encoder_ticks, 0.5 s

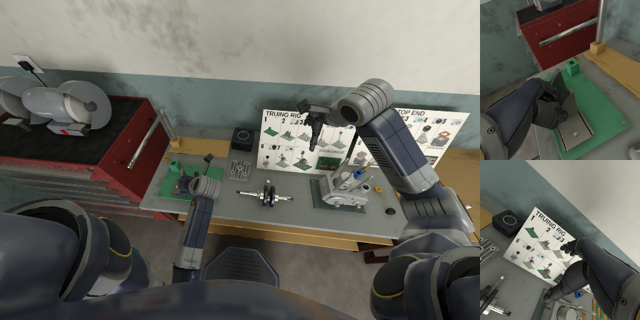R joints 45 66 -61 109 44 -98 43, 509 -187 328, 0 0 -100, 100 0 0, 96, tips 15 -12 123, 21 106 124, 4 106 125, -13 107 122, -28 104 102. L joints 50 -17 -57 109 -51 -79 96, 396 232 91, 36 -5 -93, -9 -100 2, 12, tips 16 -33 124, 22 -60 125, 4 -59 125, -12 -57 121, -28 -56 110. Torso joints 659. Base. Camera 104 7 729, 56 6 -82, 11 -99 0
2555,2798,1349,3287,2549,938,2533,96,15,-12,123,21,106,124,4,106,125,-13,107,122,-28,104,102,2615,1850,1401,3285,1469,1149,3142,12,16,-33,124,22,-60,125,4,-59,125,-12,-57,121,-28,-56,110,659,0,0,2048

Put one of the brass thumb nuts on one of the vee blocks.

2554,2799,1349,3287,2550,937,2533,96,15,-12,123,21,106,124,4,106,125,-13,107,122,-28,104,102,2616,1850,1401,3285,1471,1149,3142,24,16,-26,124,21,-66,125,4,-66,125,-12,-66,121,-27,-69,110,659,0,0,2048
